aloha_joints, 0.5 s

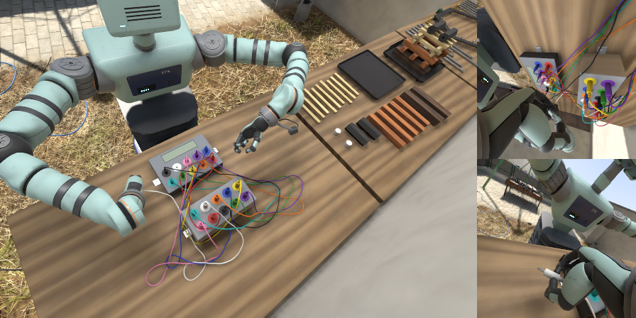R joints 111 62 -95 84 -82 126 36, 479 -204 884, -20 -18 -96, -83 55 8, 1, tips 15 29 90, 16 48 92, 6 36 54. L joints 88 81 -52 108 -60 58 -2, 564 116 1030, 63 -77 -10, 60 40 70, 11, tips 14 -23 90, 14 -56 92, 5 -37 62. Torso joints 121. Base. Camera 796 -108 1584, -35 33 -88, 47 87 14
[1.541, 1.408, -0.905, 1.881, -1.050, 1.020, -0.029, 0.13, 0.014, -0.023, 0.090, 0.014, -0.056, 0.092, 0.005, -0.037, 0.062, 1.941, 1.074, -1.650, 1.472, -1.430, 2.191, 0.634, 0.01, 0.015, 0.029, 0.090, 0.016, 0.048, 0.092, 0.006, 0.036, 0.054, 0.121, 0.000, 0.000, 0.000]

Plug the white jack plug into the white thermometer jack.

[1.541, 1.407, -0.906, 1.880, -1.051, 1.020, -0.029, 0.14, 0.014, -0.023, 0.090, 0.014, -0.056, 0.092, 0.005, -0.036, 0.062, 1.829, 1.178, -1.343, 1.634, -1.158, 1.849, 0.536, 0.00, 0.017, 0.045, 0.080, 0.018, 0.032, 0.081, 0.006, 0.038, 0.052, 0.121, 0.000, 0.000, 0.000]
